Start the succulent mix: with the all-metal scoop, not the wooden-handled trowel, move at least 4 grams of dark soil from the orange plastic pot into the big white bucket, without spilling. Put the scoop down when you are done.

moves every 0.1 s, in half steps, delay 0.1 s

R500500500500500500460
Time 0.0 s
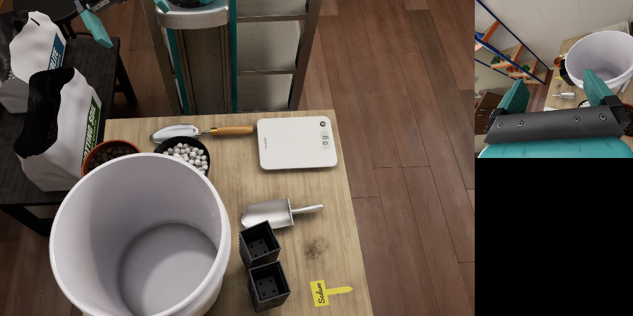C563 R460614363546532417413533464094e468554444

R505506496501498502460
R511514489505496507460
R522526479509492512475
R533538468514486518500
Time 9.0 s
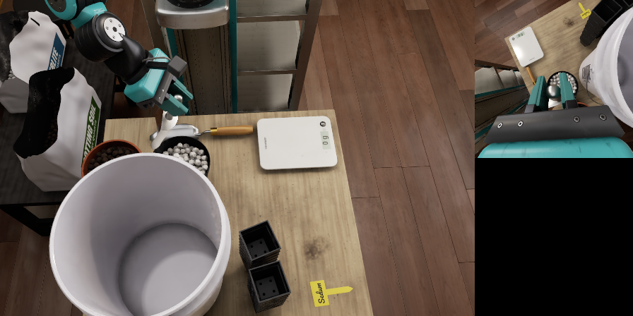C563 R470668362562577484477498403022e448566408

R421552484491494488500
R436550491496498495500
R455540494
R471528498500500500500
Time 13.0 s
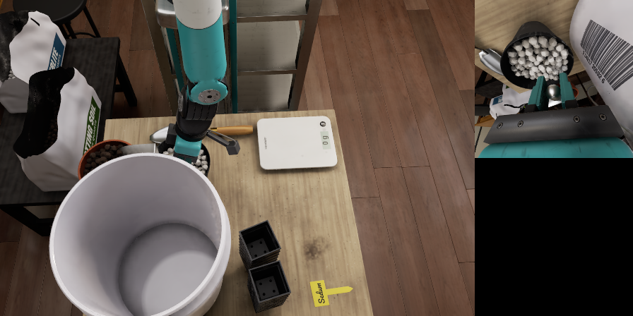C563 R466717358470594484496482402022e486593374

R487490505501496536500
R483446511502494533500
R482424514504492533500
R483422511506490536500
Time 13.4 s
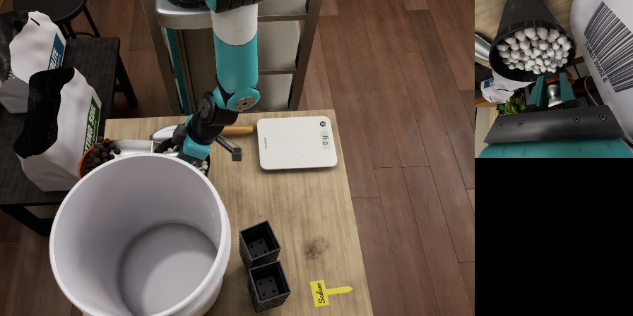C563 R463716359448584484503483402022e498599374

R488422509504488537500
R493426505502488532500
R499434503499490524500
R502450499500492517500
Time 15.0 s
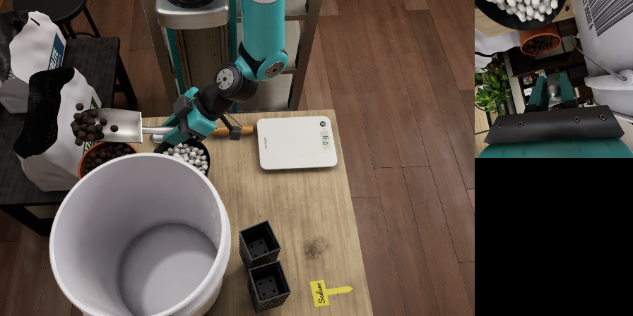C563 R461693360426564478519488403022e507590385

hold
hold
hold
hold
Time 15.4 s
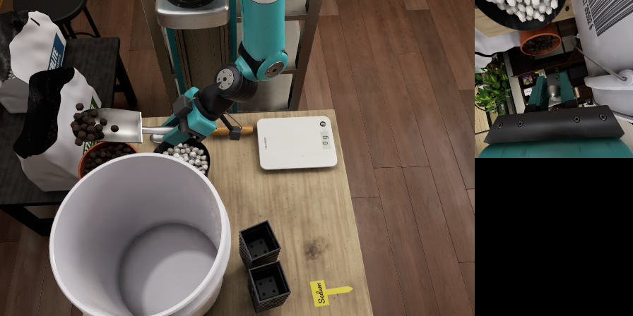C563 R461693360426564478519488403022e507590385

R508482499498498501500
R516464498496494500500
R528440495492490497500
R535424491490488495500
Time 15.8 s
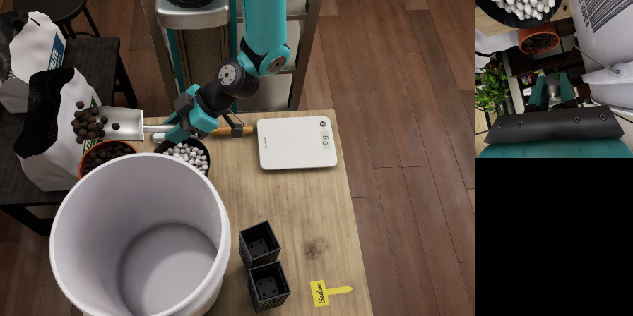C563 R463689360427564475521487403022e507586388

R547414477491482493500
R554416462493476492500
R550432448496480484500
R547444439501486474500
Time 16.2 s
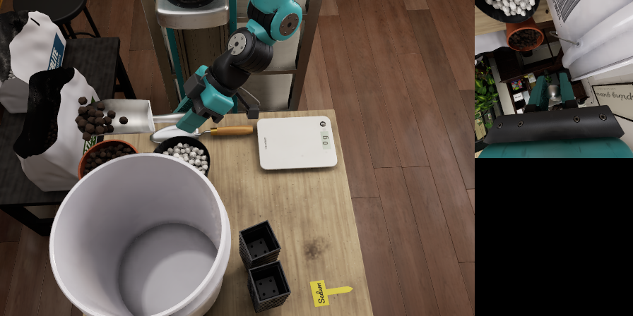C563 R472672355435566462533479408022e503572402

R533458437499490466500
R521468444492494464500
R511474451488498464500
R506474455486500465500
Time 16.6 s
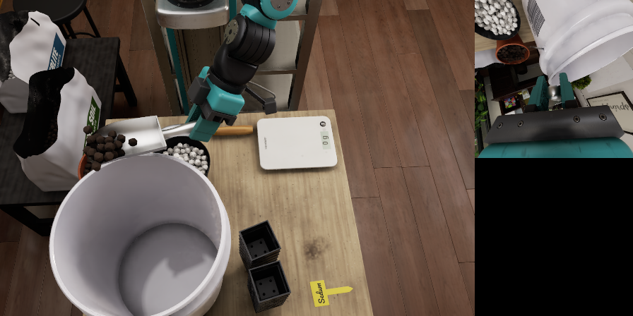C563 R480663343454578456534470411022e492565409

R503476458483502468500
R499478460483502468500
R498478462483502468500
R496478463481502467500
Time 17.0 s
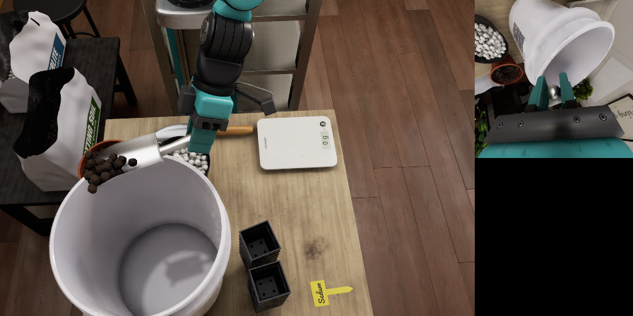C563 R481658334474581448524453415022e484562412

R495482465481504467500
R493484466481504469500
R492484469481504469500
R493486472481504467500
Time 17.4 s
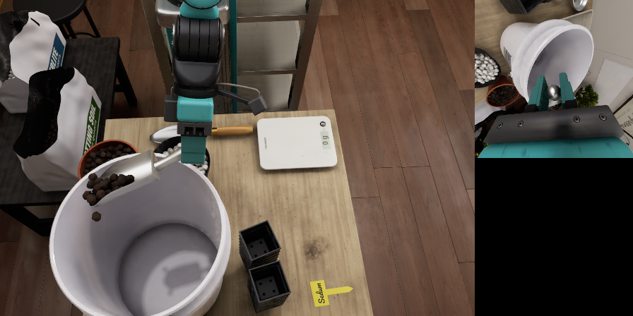C563 R480654326493578438508438422022e478561413

R492488475481504469500
R490490476481504469500
R491490478481504469500
R490488480481504467500
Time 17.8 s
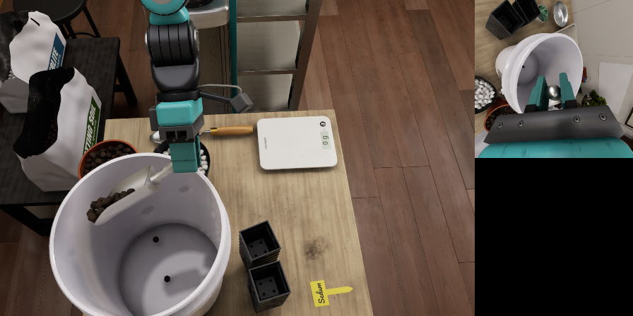C563 R478651320509568427489428431022e472561411

R491488482483502468500
R489488483483504468500
R492486484481504469500
R493486488481504469500
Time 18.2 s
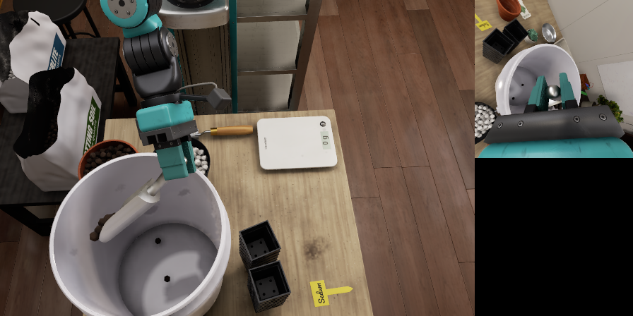C563 R476649316522554419469425441022e466563407

R491486488481506467500
R492484490481506467500
R489482489481506469500
R492482490481504469500
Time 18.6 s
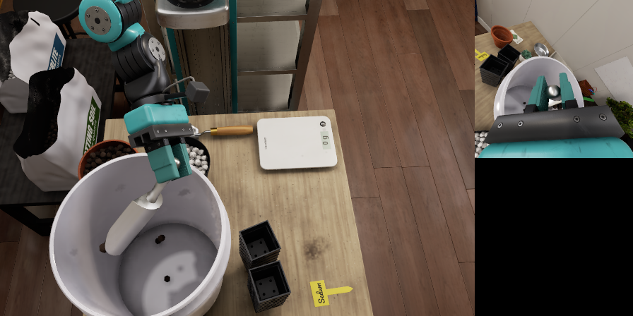C563 R474646313530536412449428453022e460567402

R493480492483506468500
R491480493482506466500
R491478493481506469500
R488478492483508468500
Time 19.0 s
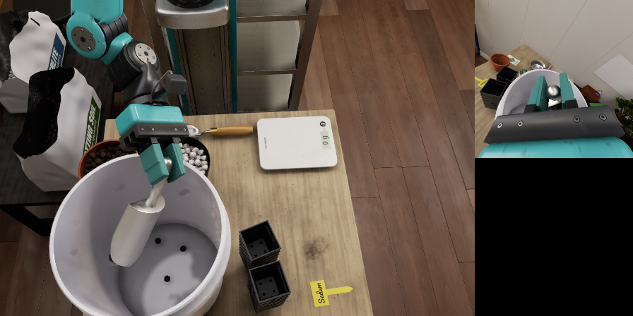C563 R473641312532517407431437464022e454572396

R491478495484506470500
R492482497485506474500
R492486497490504480500
R495490498495502487500
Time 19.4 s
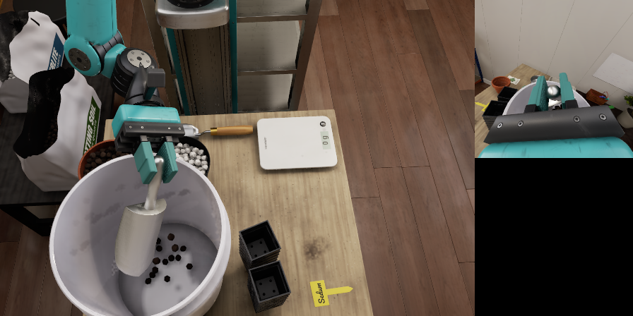C563 R470637310529500404417451475022e449578390

R497494499
hold
R503498501497500499500
hold
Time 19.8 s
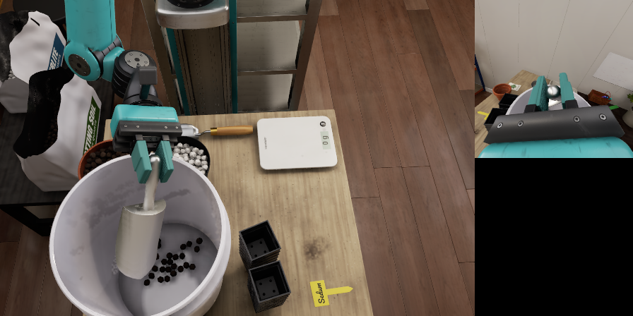C563 R469636310528496404414455476022e448579389

R500500500
hold
hold
hold
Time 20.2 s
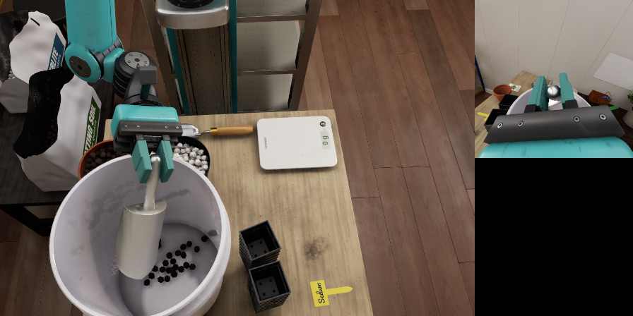C563 R469636310528495404413456477022e448580389

R514490503501496504500
R533480507504492509500
R556468512506484515500
R573462516507480519500
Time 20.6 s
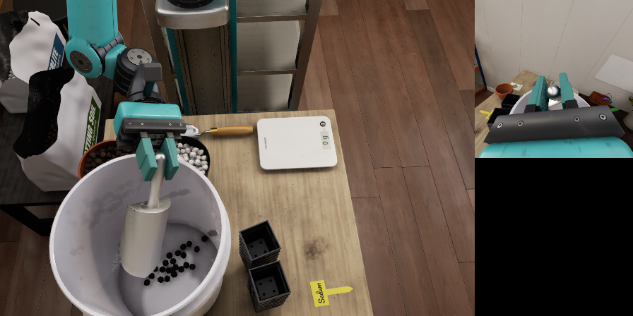C563 R473634311531497405416453474022e451577391

R591456524511476523500
R599458528512476525500
R602464531516476524500
R607474533518478525500
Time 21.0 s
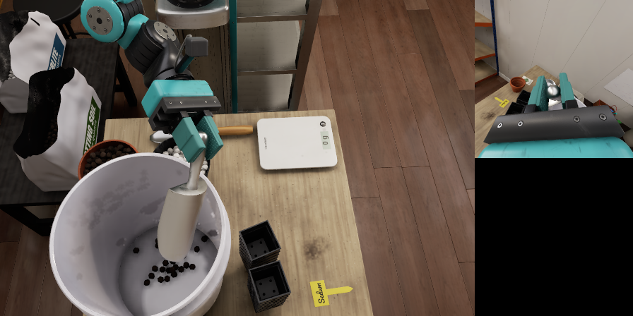C563 R491626315546510412429444457022e463565405

R605490536522482524500
R603508537526486522500
R594532536528488523500
R584550534530490522500
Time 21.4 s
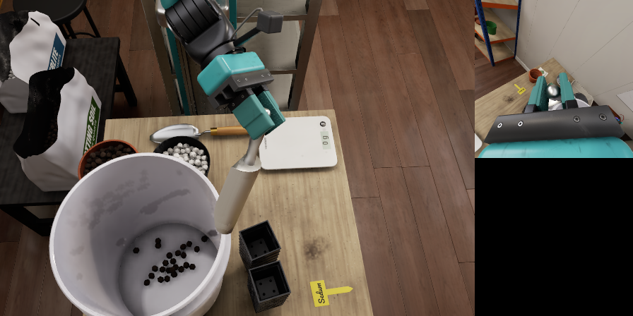C563 R513624323554532422446442439022e473559418

R574564531530494522500
R570574531529496525500
R564584531530498527500
R558592529530498527500
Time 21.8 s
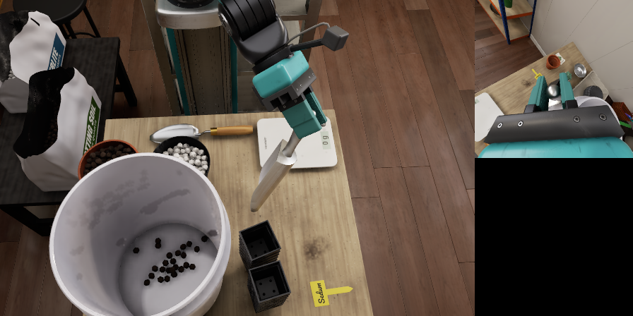C563 R530636329550557435459449424022e481559418

R553596526526498528500
R547598522524498529500
R543602517524498529500
R539604513522498530500
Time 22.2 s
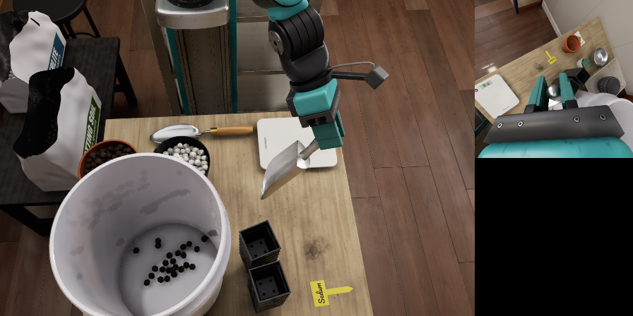C563 R541657335536578450470458414022e493565410

R533606508521496531500
R532608505521496531500
R526606501519496531500
R526608501517496532500
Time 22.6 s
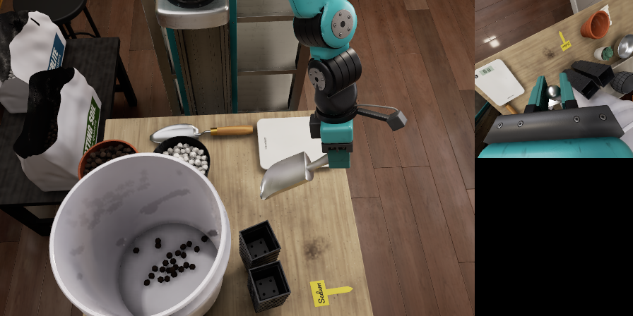C563 R549680337518592464481468407022e509578399

R523608498516496530500
R520610496517496532500
R514608499515494533500
R509612501513490534500
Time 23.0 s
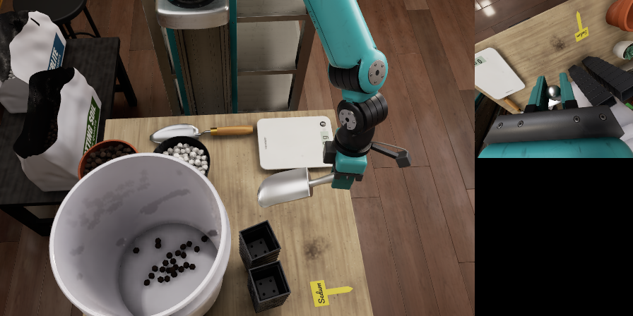C563 R554703336496597477490476403022e523598390

R501610504512490532500
R494610507512488532500
R487610511512486532500
R484606513514484529500
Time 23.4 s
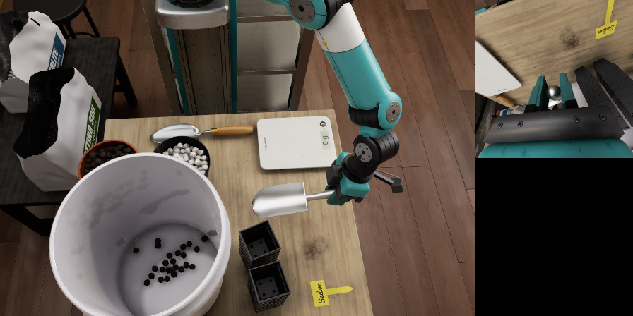C563 R554728337474595485502486401022e534624386

R482598514512486525500
R482588514511488522500
R485572512508492514500
R490558508506496509500
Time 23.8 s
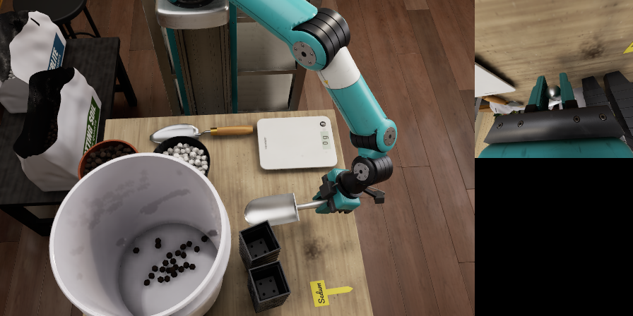C563 R551749340457590491514496401022e538653389

R495542504501498504500
R497536503
R499524503e488566520
R500516504e489558517
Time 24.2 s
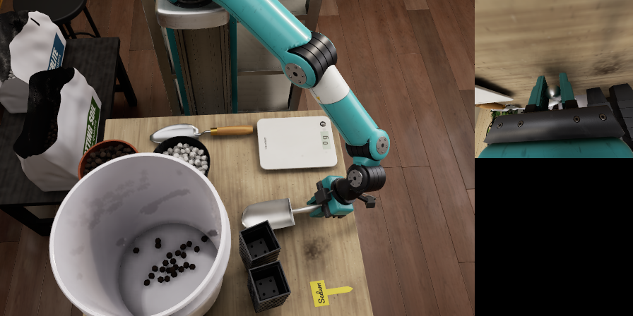C563 R549759341454588492516500401022e536670392

R500508504e494530511
Re499508503
hold
hold
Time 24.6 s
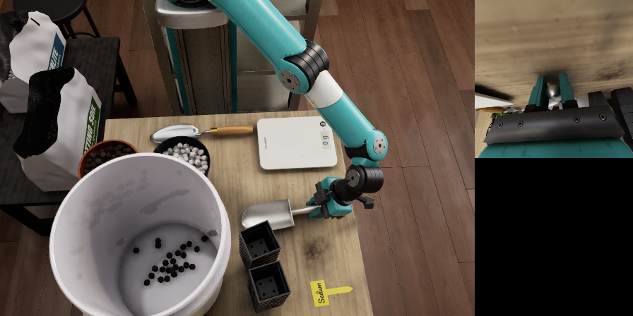C563 R549762342454588492516499401022e534678395

R498500501500500500528
hold
hold
hold
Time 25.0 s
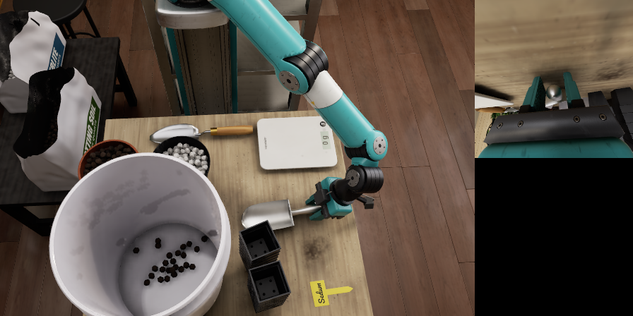C563 R549762342454589492516499401045e534678395

R500500500
hold
R501494497
R503482497501500502500e509464490
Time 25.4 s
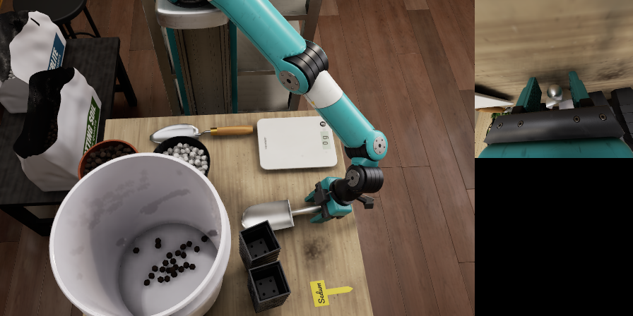C563 R549762342454588492516500401050e534678395

R508464499
R511446500
R512434504
R514420503
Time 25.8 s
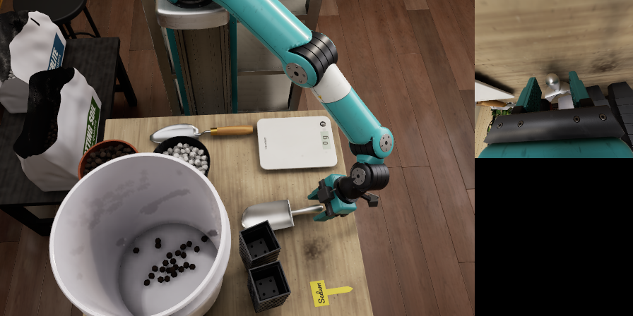C563 R550755341453588492517500401050e537666392

R517420504
R514428503
R510446503
R507462502
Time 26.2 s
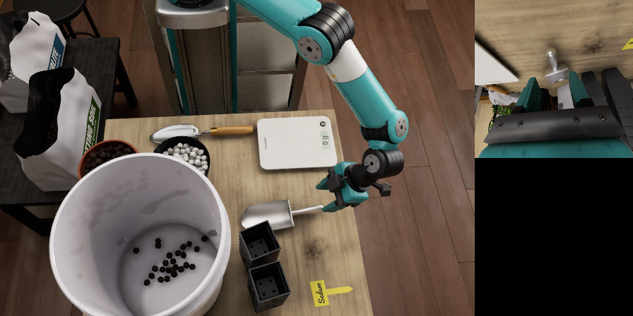C563 R553739342454588492516500401050e540647391

R503480501
R500490500
R500498500
hold
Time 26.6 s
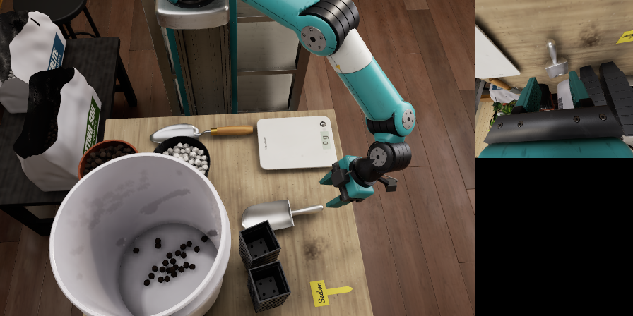C563 R554734342454588492516500401050e541642391

hold
hold
hold
hold
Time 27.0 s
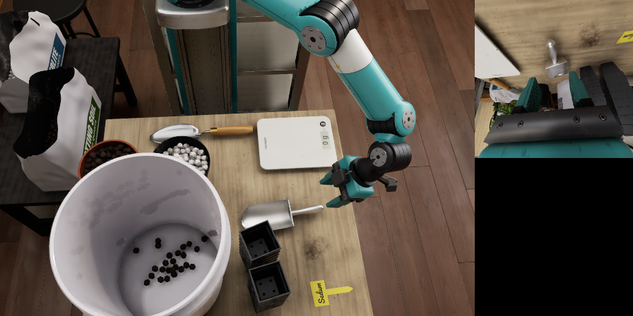C563 R554734342453588492516500401050e541642391

hold
hold
hold
hold
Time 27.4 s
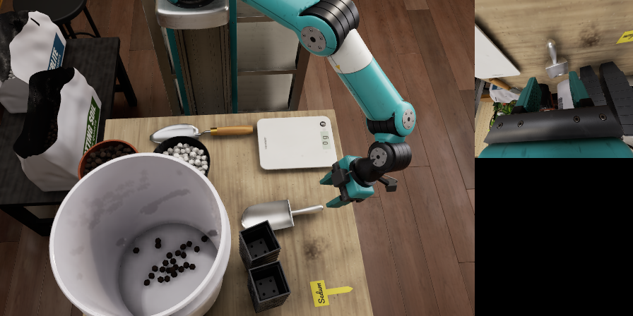C563 R554734342453588492516500401050e541643391

hold
hold
hold
hold
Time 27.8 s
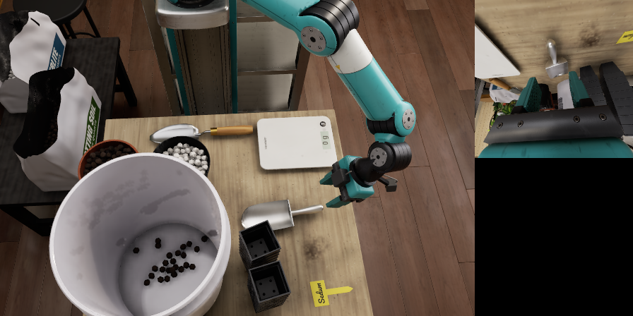C563 R554734342453588492516500401050e541643391

done
